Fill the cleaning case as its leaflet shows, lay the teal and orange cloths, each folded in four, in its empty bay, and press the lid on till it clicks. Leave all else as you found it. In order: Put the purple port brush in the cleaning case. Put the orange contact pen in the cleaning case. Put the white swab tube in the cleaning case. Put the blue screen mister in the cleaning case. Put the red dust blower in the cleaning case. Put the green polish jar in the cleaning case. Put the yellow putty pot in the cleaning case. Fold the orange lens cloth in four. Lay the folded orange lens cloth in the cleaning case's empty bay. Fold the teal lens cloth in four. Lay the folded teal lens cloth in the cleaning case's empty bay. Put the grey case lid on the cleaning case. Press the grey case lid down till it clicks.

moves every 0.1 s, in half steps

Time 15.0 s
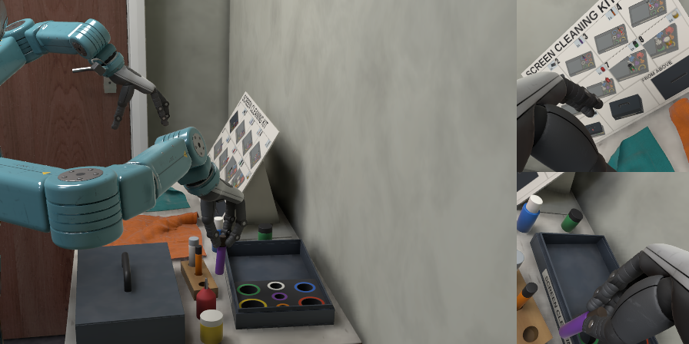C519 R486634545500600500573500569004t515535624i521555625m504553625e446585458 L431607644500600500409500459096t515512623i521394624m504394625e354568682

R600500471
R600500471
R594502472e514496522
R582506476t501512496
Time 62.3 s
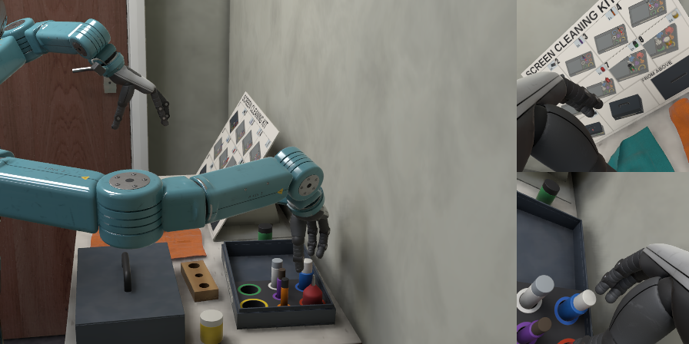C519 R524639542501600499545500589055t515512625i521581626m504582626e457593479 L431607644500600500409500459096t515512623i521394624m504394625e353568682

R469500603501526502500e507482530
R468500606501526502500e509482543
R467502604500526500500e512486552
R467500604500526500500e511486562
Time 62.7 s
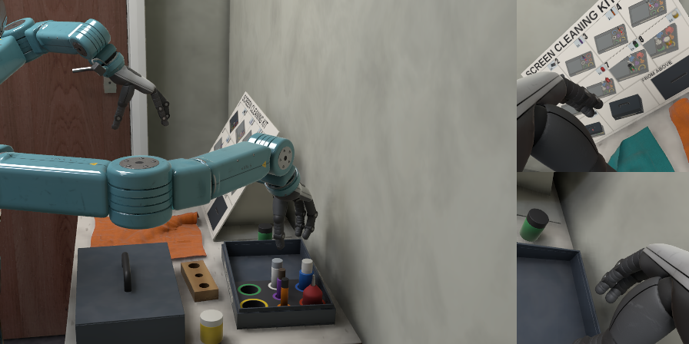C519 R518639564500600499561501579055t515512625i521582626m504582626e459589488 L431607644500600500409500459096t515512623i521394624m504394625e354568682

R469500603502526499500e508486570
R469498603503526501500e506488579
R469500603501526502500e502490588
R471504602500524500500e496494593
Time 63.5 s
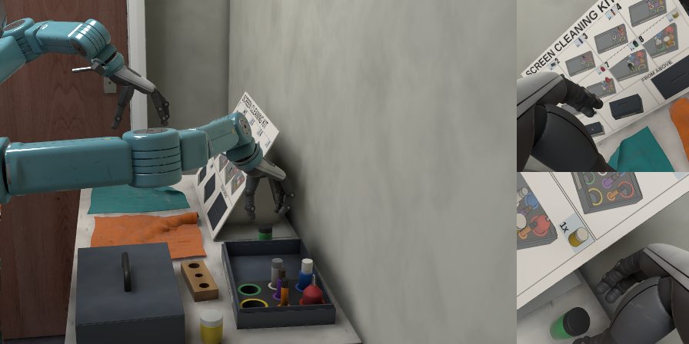C519 R506644602499600499583501555055t515512625i521582626m504582626e458588521 L431607644500600500409500459096t515512623i521394624m504394625e354568682

R499520503
hold
hold
hold
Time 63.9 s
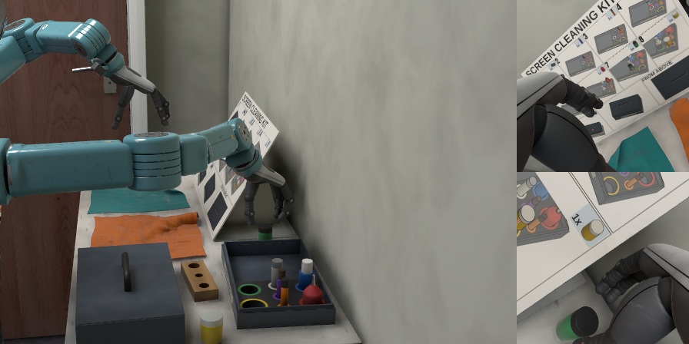C519 R506646602499600500583501555055t515512625i521582626m504582626e458589522 L431607644500600500409500459096t515512623i521394624m504394625e353568682

R501512497t500505500i500497500m500496500
R499524498t500510500i500491500m500491500
R499530498502502499500t500513500i500488500m500488500
R499526498t500512500i500487500m500488500
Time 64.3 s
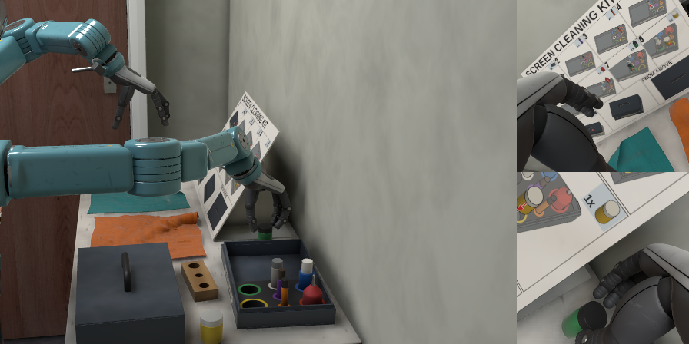C519 R506651602500600500584500555035t515522625i521572626m504572626e458592521 L431607644500600500409500459096t515512623i521394624m504394625e353568682

Rt500502499i500497499m500498499
R500504500t501508498i500494498m500497499
Rt501513496i499490497m500495498
Rt501516496i499489497m500493498
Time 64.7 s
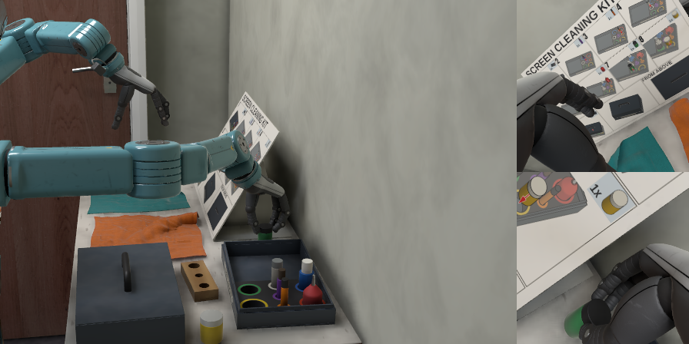C519 R506652602500600500584500555025t515527624i521567625m504567625e458593521 L431607644500600500409500459096t515512623i521394624m504394625e353568682

R500500500i499489498m500495499
hold
hold
hold
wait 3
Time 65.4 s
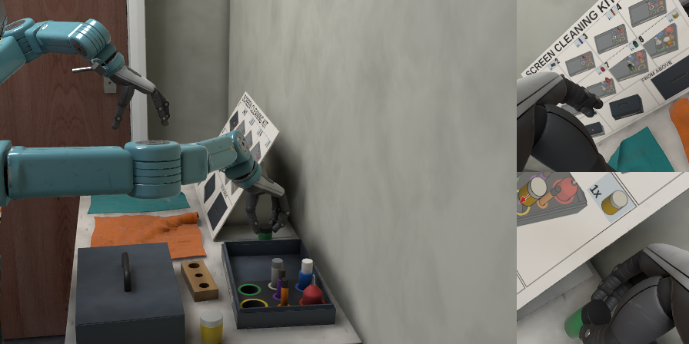C519 R506652602500600501584500555025t515527624i521566625m504566625e458593521 L431607644500600500409500459096t515512623i521394624m504394625e353568682

R499484498
R499464494
R497444477499494498500
R494438455500490500500
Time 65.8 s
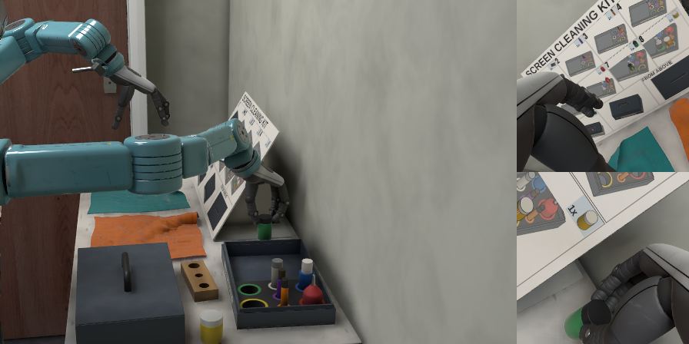C519 R505644599501600500582499557025t515527624i521566625m504566625e459589518 L431607644500600500409500459096t515512623i521394624m504394625e353568682

R492454427500482500500e511468415
R488478406498476501500
R488494397498472501500
R487500396501472502500
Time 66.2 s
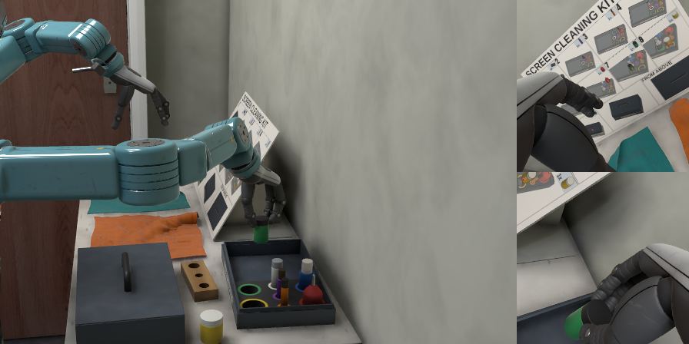C519 R503639579501600500571500570025t515527624i521566625m504566625e460585497 L431607644500600500409500459096t515512623i521394624m504394625e353568682

R487502396501474502500
R487502396498474501500
R487500396498474501500
R485500397499474503500e465504410
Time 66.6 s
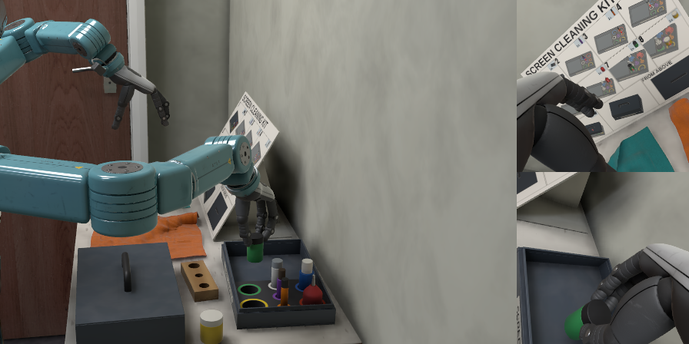C519 R500639557501600500556500583025t515527624i521566625m504566625e455588475 L431607644500600500409500459096t515512623i521394624m504394625e353568682

R486502403499476503500e462502421
R490506414500478500500
R494516447500486500500
R497528477
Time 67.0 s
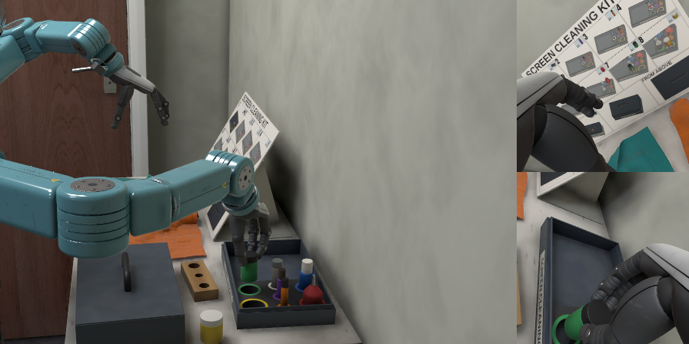C519 R498641542501600500545499589025t515527624i521566625m504566625e448589461 L431607644500600500409500459096t515512623i521394624m504394625e353567682

R502520495
hold
hold
hold
hold
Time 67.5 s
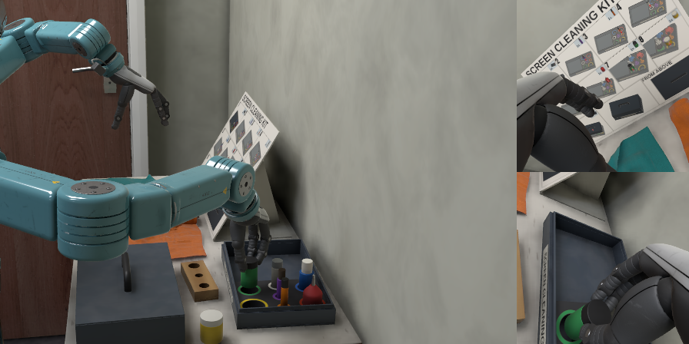C519 R498643542500600500545500589025t515527624i521566625m504566625e448590460 L431607644500600500409500459096t515512623i521394624m504394625e353567682

R501504502502500504500
R503508501503500505500
R504512500505500504500
R503512501
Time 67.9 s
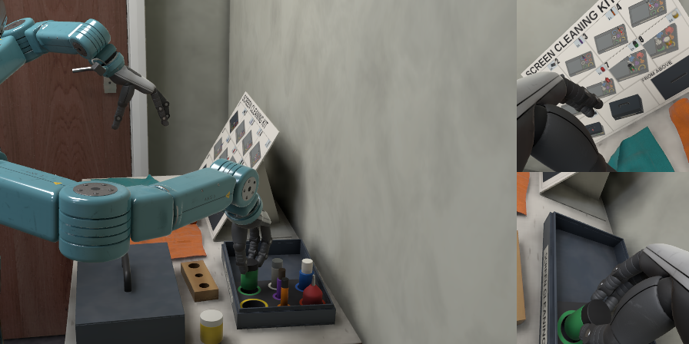C519 R499645542498600502545499589025t515527624i521566625m504566625e448591461 L431607644500600500409500459096t515512623i521394624m504394625e353567682

R500512500
R500512500
R500512500
R500510500
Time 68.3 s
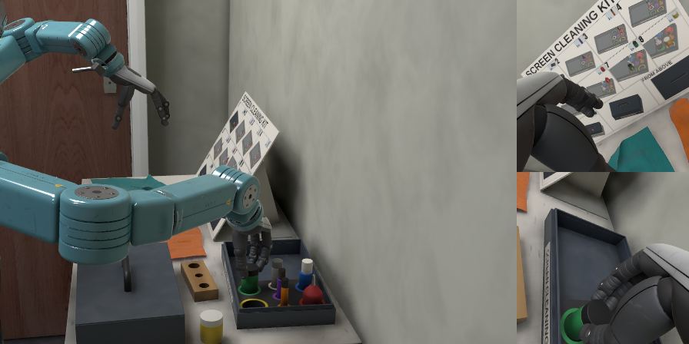C519 R499647542497600502545499589025t515527624i521566625m504566625e449592461 L431607644500600500409500459096t515512623i521394624m504394625e353567682

R500510500
R500512500
R499512498
R499512498
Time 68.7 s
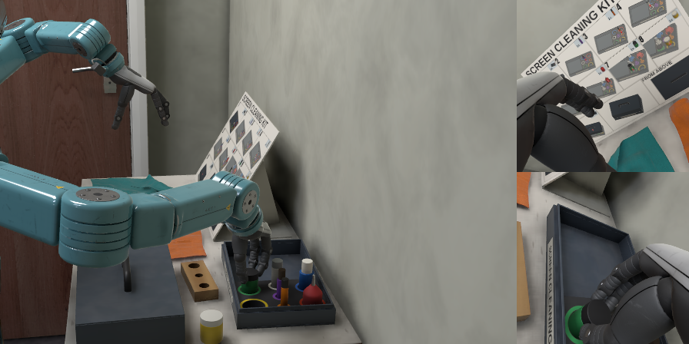C519 R499650542497600502545499589025t515527624i521566625m504566625e449593461 L431607644500600500409500459096t515512623i521394624m504394625e353567682

R500512500
R500512500
R500510500
R500500500
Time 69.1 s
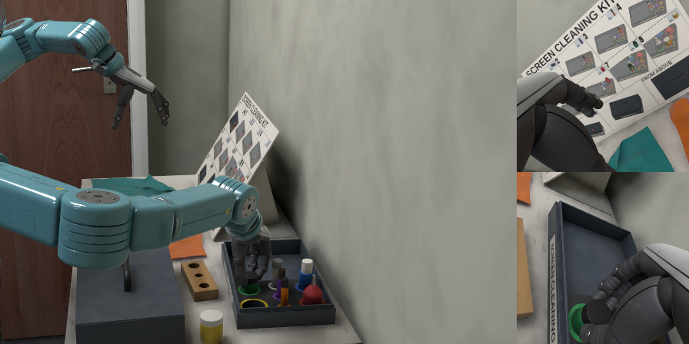C519 R499651542498600503546499589024t515527624i521566625m504566625e449593461 L431607644500600500409500459096t515512623i521394624m504394625e353567682

hold
hold
hold
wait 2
Rt501508498i500494498m500498499
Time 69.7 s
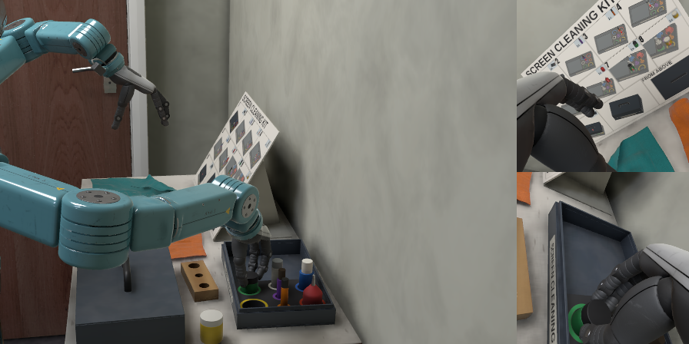C519 R499651542497600503545499589025t515527624i521566625m504566625e449593461 L431607644500600500409500459096t515512623i521394624m504394625e353567682

Rt500501500i500499500m500499500
Rt500499500i500501500m500501500
Rt500499500i500502500m500502500
Rt500499500i500502500m500503500
Rt500498500i500503500m500503500
Rt500492500i500508500m500508500
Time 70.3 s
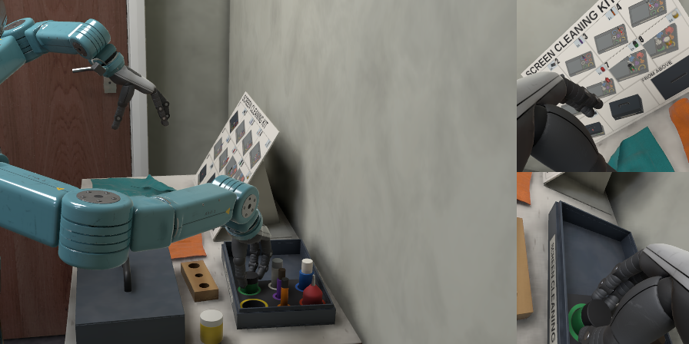C519 R499651542497600502545499589030t514524624i521569625m504569625e449593461 L431607644500600500409500459096t515512623i521394624m504394625e353567682

Rt500487500i500513500m500512500
Rt501486500i500514500m500514500
hold
Ri500505500
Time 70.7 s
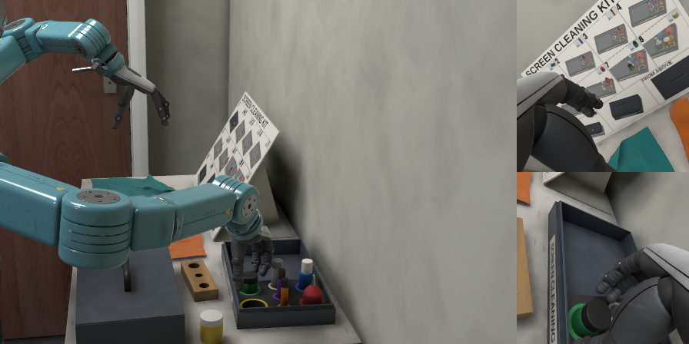C519 R499651542497600502545499589058t515511624i521584626m504584625e449593461 L431607644500600500409500459096t515512623i521394624m504394625e353567682

Rt501497500
Rt501497500
hold
R500494500
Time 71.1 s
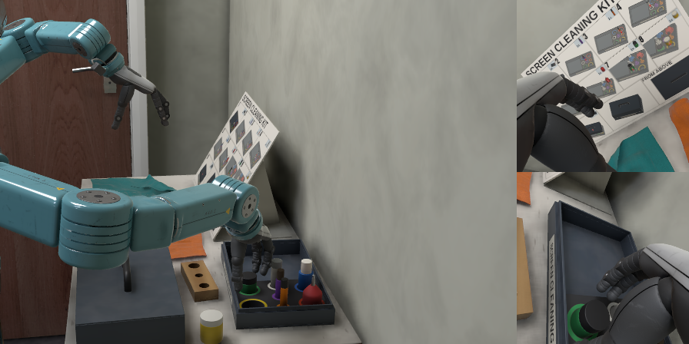C519 R499651542497600502545499589062t515508624i521585626m504585625e449593461 L431607644500600500409500459096t515512623i521394624m504394625e353567682

R500480500
R497468490t500501500
R487468468
R475474445497498499500
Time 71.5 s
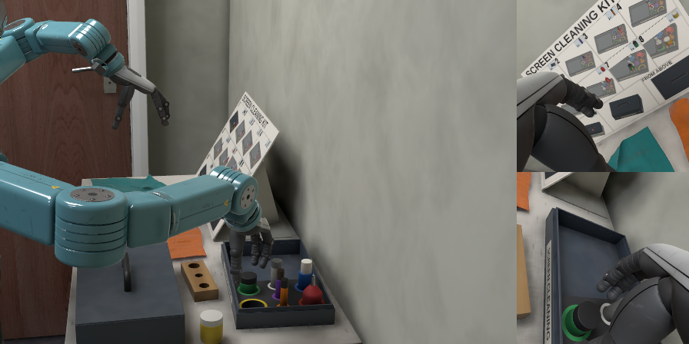C519 R498646539498600502546499589062t516508624i521585626m504585625e447592458 L431607644500600500409500459096t515512623i521394624m504394625e353567682

R466486425
R462496416499498498500
R460502413499500498500
R461502414497500499500
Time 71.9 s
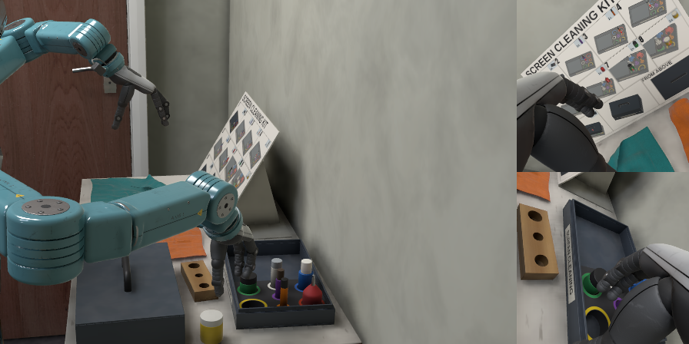C519 R490644522499600501545499589062t516508624i521585626m504585625e435591445 L431607644500600500409500459096t515512623i521394624m504394625e353567682

R464500421
R472504436
R483514459
R492518481499500498500
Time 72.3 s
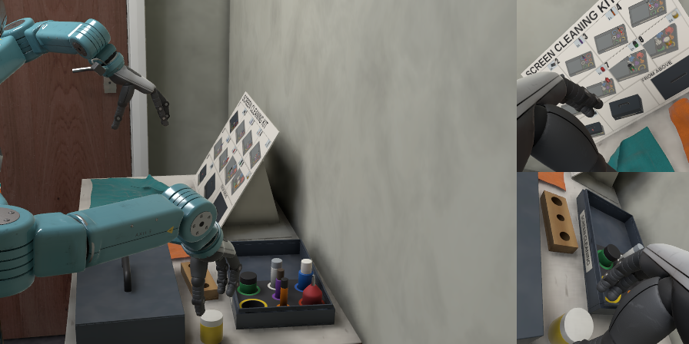C519 R484645508500600500545500589062t516508624i521585626m504585625e424591437 L431607644500600500409500459096t515512623i521394624m504394625e353567682

R497512495
hold
hold
R501514502t499503500i500499500m500499500
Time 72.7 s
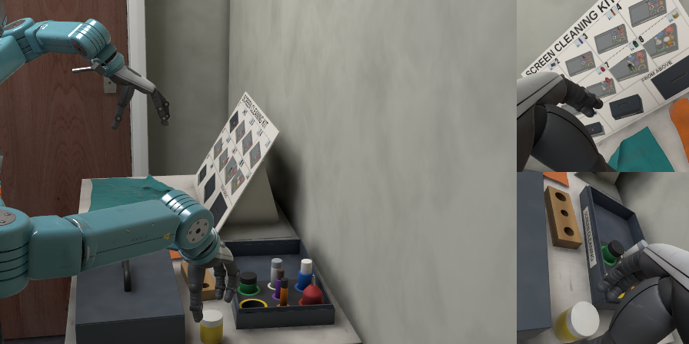C519 R484647508500600500545500589062t516508624i521585626m504585625e423591436 L431607644500600500409500459096t515512623i521394624m504394625e353567682

R501526502499500503500t499508500i500493500m500493500
R499530503t500513500i500488500m500488500
R499526503t500512500i500488500m500488500
R500516500t500502500i500496500m500496500
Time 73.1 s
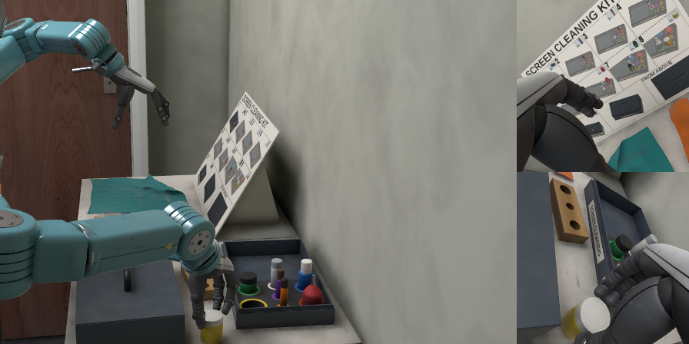C519 R484652508499600500545501589041t515519624i521575626m504574625e424592437 L431607644500600500409500459096t515512623i521394624m504394625e353567682

Rt500503500i500497499m500499500
R500500500t500499500i500497500m500498500
Rt500503500i500495500m500496500
Rt500504500m500496500
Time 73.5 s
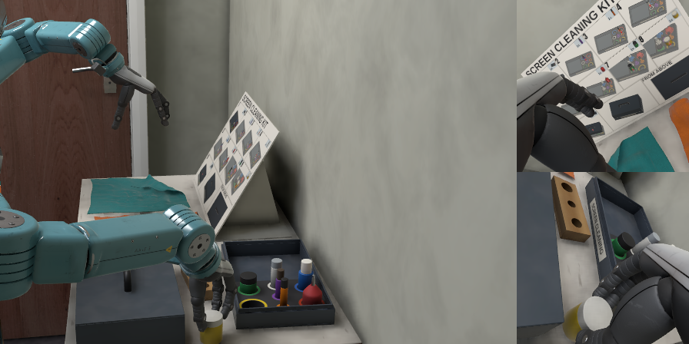C519 R484653508499600500545501589035t515520624i521571626m504571625e424592437 L431607644500600500409500459096t515512623i521394624m504394625e353567682

Rt500501500i500499500m500501500
Rt501507499i500496499m500499500
Rt501513497i500492498m500497499
Rt501515497i499490498
hold
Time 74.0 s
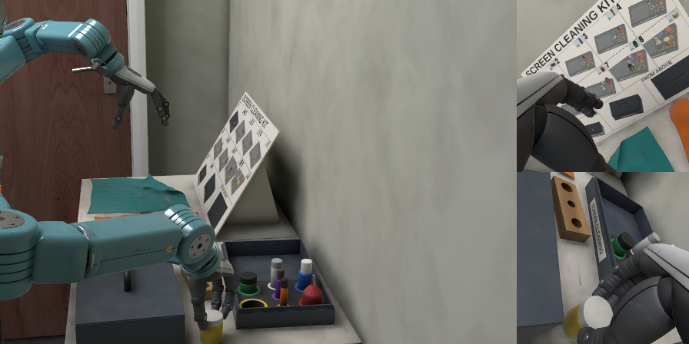C519 R484653508499600500545501589032t515523624i521570625m504570625e424592437 L431607644500600500409500459096t515512623i521394624m504394625e353567682

Rt501515497i499488497m501495499
hold
hold
R501484502
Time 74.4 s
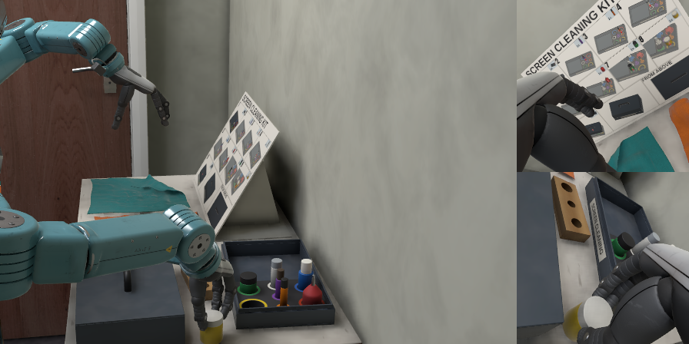C519 R483653508499600500545501589032t515523624i521570625m504570625e424592437 L431607644500600500409500459096t515512623i521394624m504394625e353567682

R505466504
R515448515
R529440532
R546454552
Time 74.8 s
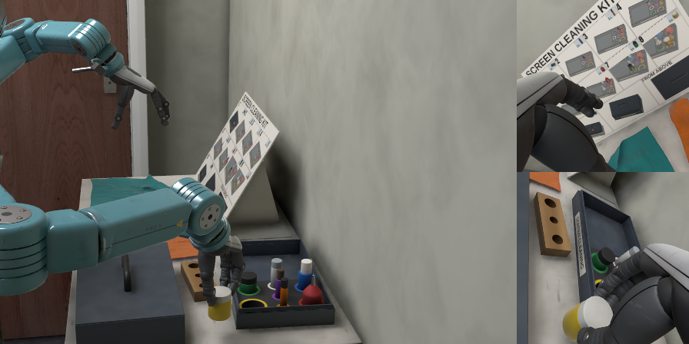C519 R488642513499600500545500590032t515523624i521570625m504570625e427591439 L431607644500600500409500459096t515512623i521394624m504394625e353567682

R560476565e571490555
R564494568e570492562
R557504560
R533520537
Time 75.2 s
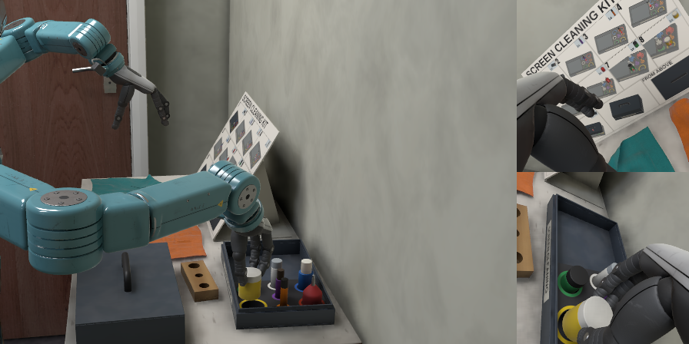C519 R500641526499600500544501590032t515523624i521570625m504570625e441590452 L431607644500600500409500459096t515512623i521394624m504394625e353567682

R513526516
R502518504
hold
hold
hold
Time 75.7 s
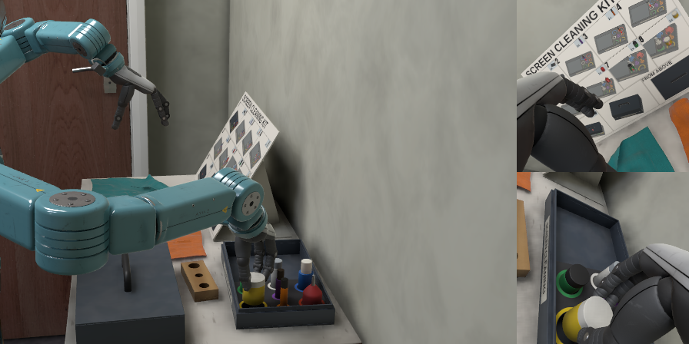C519 R501644527499600500545501589032t515523624i521570625m504570625e443591454 L431607644500600500409500459096t515512623i521394624m504394625e353567682

R501504497
R501510497
R501512497t502516496
R499512498
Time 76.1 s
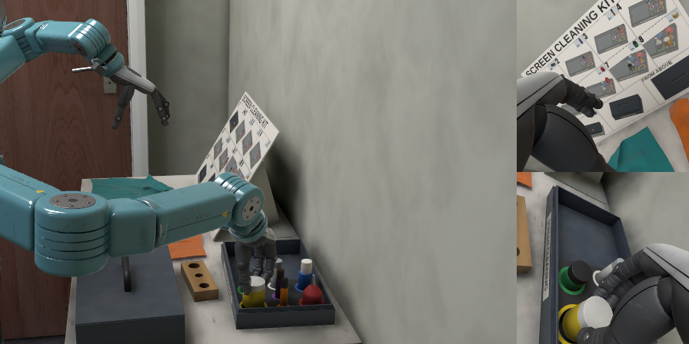C519 R501646527499600500545501589032t515523624i521570625m504570625e443592453 L431607644500600500409500459096t515512623i521394624m504394625e353567682

R499510498
R500510500
R500512500
R500512500
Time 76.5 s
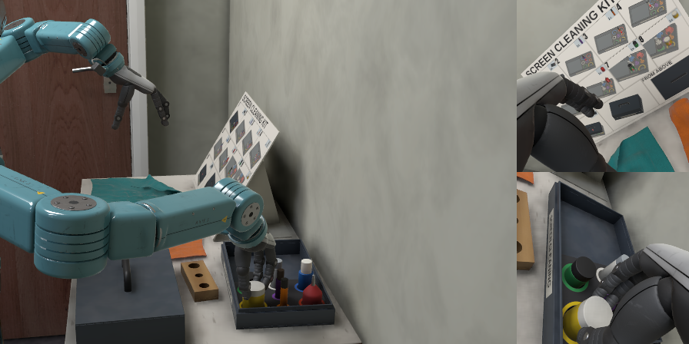C519 R501649526499600500545501590032t515523624i521570625m504570625e443593453 L431607644500600500409500459096t515512623i521394624m504394625e353567682

R500512500
R500512500
R500512500
R500510500
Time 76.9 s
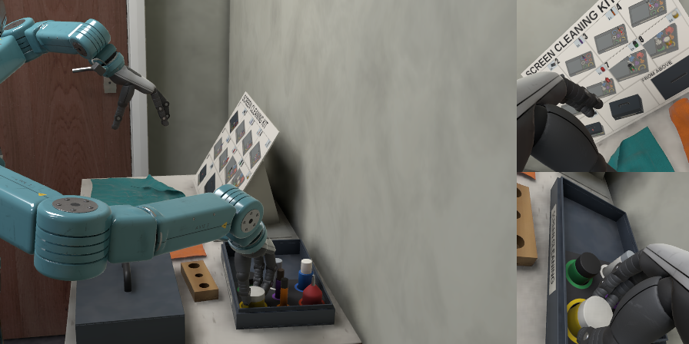C519 R501651526499600500545501589032t515523624i521570625m504570625e443593454 L431607644500600500409500459096t515512623i521394624m504394625e353567682

R500510500
R500512500
R500512500
R500500500
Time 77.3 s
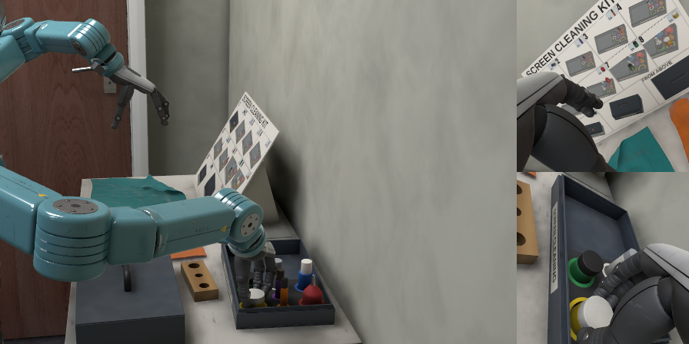C519 R501652526500600500545500589032t515523624i521569625m504569625e443594454 L431607644500600500409500459096t515512623i521394624m504394625e353567682

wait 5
Rt502513498i500491498m500496499
Rt501505499i500497499m500499499
Rt500499500i500501500m500501500
Rt500499500
Rt500498500i500502500m500502500
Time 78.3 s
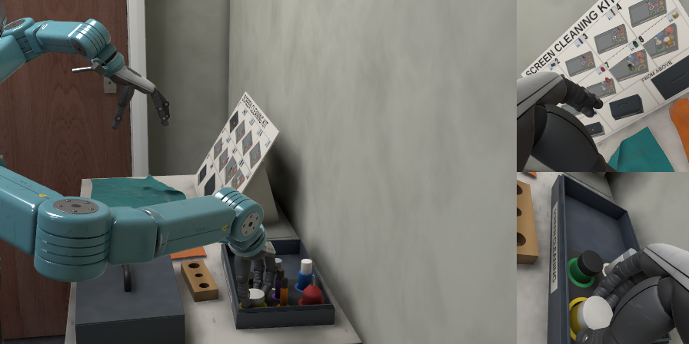C519 R501652526499600500545501589035t516521624i521571625m504571625e443594454 L431607644500600500409500459096t515512623i521394624m504394625e353567682

hold
R500500500
R500494500i500501500m500501500
R500488500m500501500
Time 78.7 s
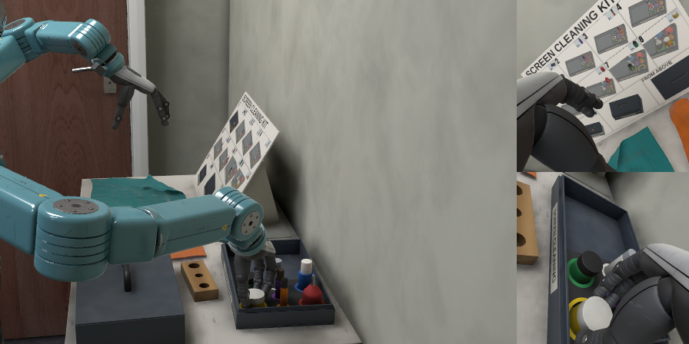C519 R501652526499600500545501590038t516520624i521573625m504572625e443594454 L431607644500600500409500459096t515512623i521394624m504394625e353567682

R500482500
R500480500m500501500
R500486500
R500494500
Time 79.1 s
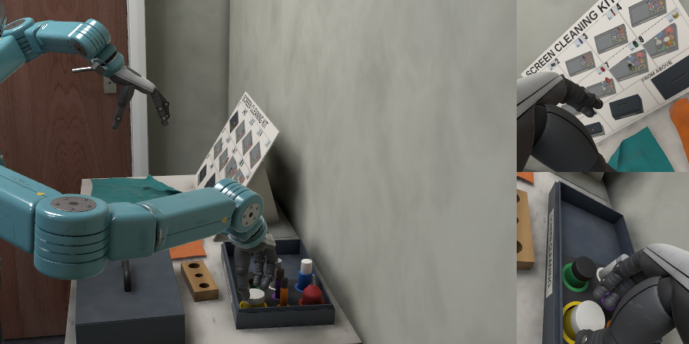C519 R501649526499600500545501589038t516520624i521573625m504573625e443593453 L431607644500600500409500459096t515512623i521394624m504394625e353567682

hold
hold
R500480500t500495500i500506500m500506500
R499458503t500493500i500507500m500507500
R497432511
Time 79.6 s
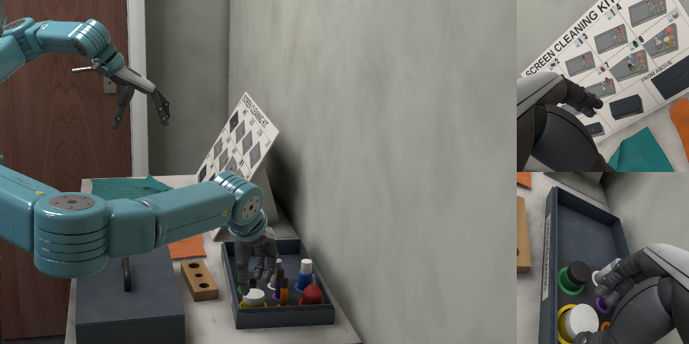C519 R501644527499600500545500589047t515516624i521577625m504578625e443592453 L431607644500600500409500459096t515512623i521394624m504394625e353567682

R491418525500502500500
R483426552500512500500
R476446577499524498500e524474532
R471472593499530498500e529476541
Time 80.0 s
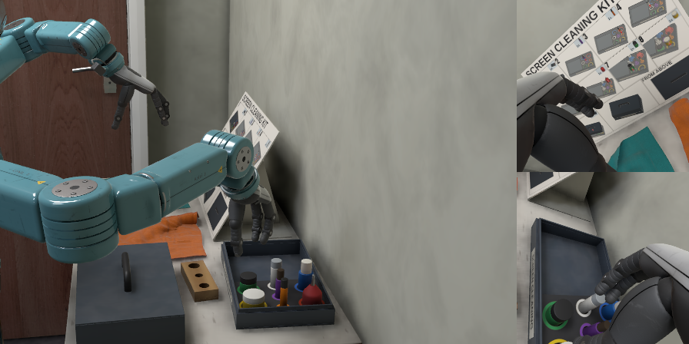C519 R498629537500600500552501585052t515513624i522580625m504580625e446587457 L431607644500600500409500459096t515512623i521394624m504394625e353567682

R472492590500528500500e531484549
R478508564502518499500e524492540
R487518534502510499500e512504518
R496514514e506504511
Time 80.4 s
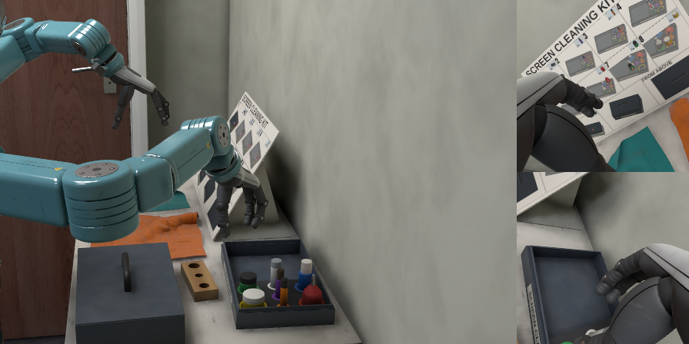C519 R493630551501600500564500577052t515513624i522580625m504580625e450585465 L431607644500600500409500459096t515512623i521394624m504394625e353567682

hold
R500498500
hold
hold
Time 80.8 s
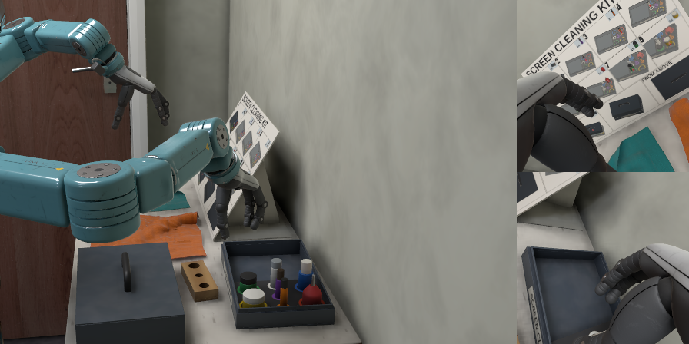C519 R493631551500600500565500576052t515513624i522580625m504580625e451585465 L431607644500600500409500459096t515512623i521394624m504394625e353567681

hold
B498503498
B493511492
B486523484
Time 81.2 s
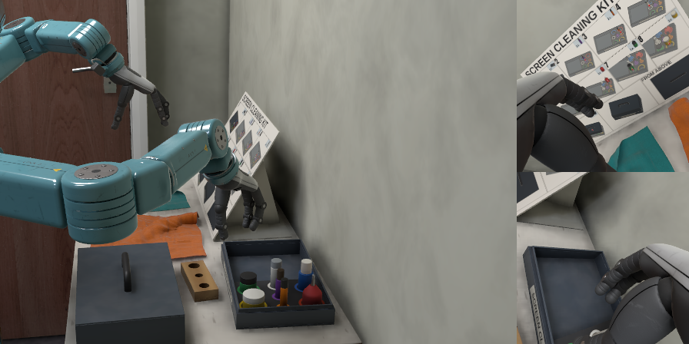C519 R492631551500600500565500576052t515513624i522580625m504580625e448585465 L431607644500600500409500459096t515512623i521394624m504394625e353567683

B479534477
B474543471
B471549467
B470552465
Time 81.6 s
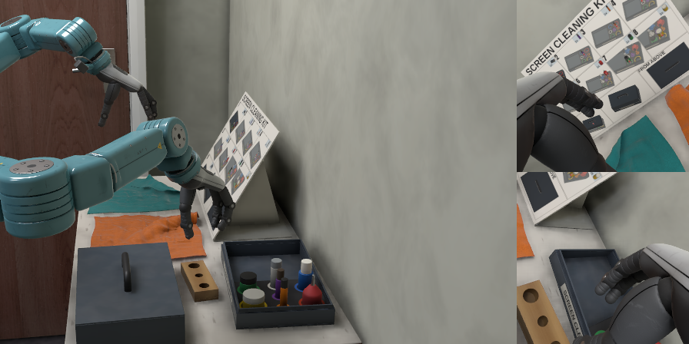C519 R474631550500600500571500570052t515513624i522580625m504580625e424585468 L422607648500600500405500468096t515512623i521394624m504394625e347567693

B470551465
B472546468
B476539473
B482530479
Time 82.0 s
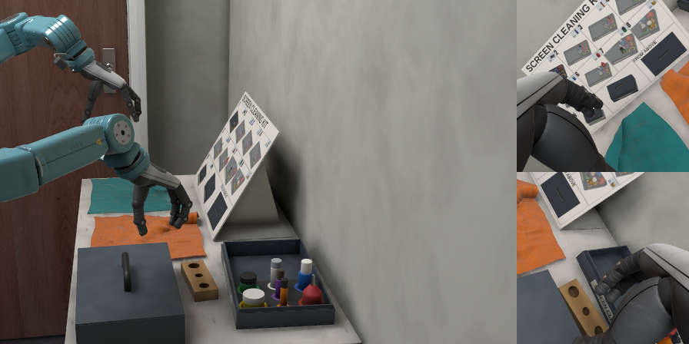C519 R454630551501600500578500563052t515513624i522580625m504580625e396585474 L411607653500600500403500477096t515512623i521394624m504394625e342567705

B489519486
B496508495
hold
hold
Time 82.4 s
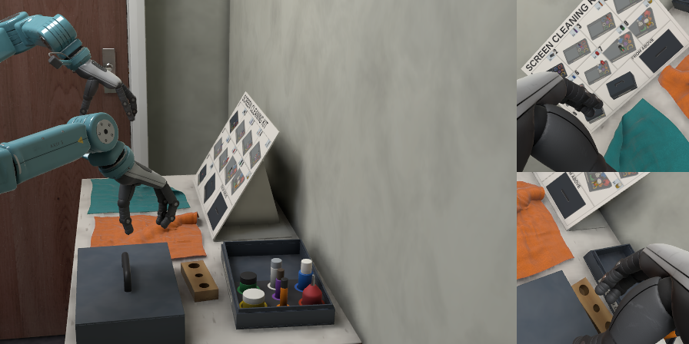C519 R450631551500600500579500561052t515513624i522580625m504580625e390585476 L409607655500600500402500480096t515512623i521394624m504394625e341567709

hold
hold
hold
hold
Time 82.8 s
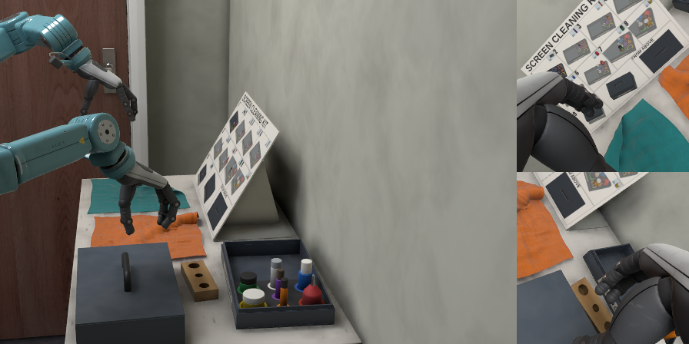C519 R450631551500600500579500561052t515513624i522580625m504580625e390585476 L410607655500600500402500479096t515512623i521394624m504394625e341567708

R498490508500504500500t500506500i500495500m500495500 L508514493t500495501i500505501m500506500
R496482522500510500500 L517530486t500489501i500511501m500511500
R493486547500520500500i500495500 L530550475500502500500t500489501i500512501m500512500
R490494569500530500500t500504500i500496500m500496500 L539564467500504500500t500488500i500512500m500512500
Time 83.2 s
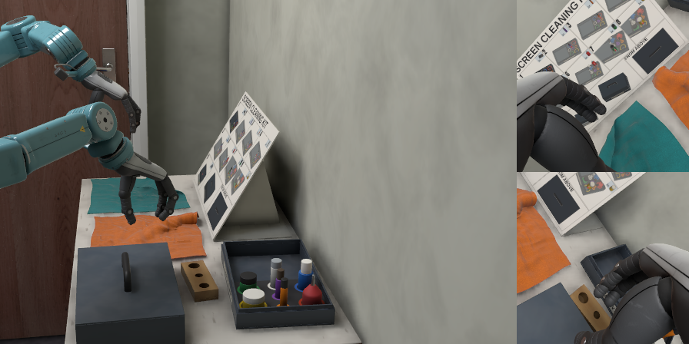C519 R449628558500600500585500552042t516518624i521575625m504575625e392584480 L414615651500600500402500481080t515501624i521406626m504405625e346569707

R487500582500536500500t500502500i500499500m500499500 L544576463t500488500i500511500m500512500
R487504585500538500500t500507499i499496499m500498500 L547580461500504500500t500488500i500511500m500512500e554526469
R487514577500538500500t499499500i499500500m500501500 L549580460t500487500i500511500m500512500e553530467
R490526569500538500500t500504500i500496500m500498500e537496580 L547582461499502498500t500489500i500511500m500512500e551534464
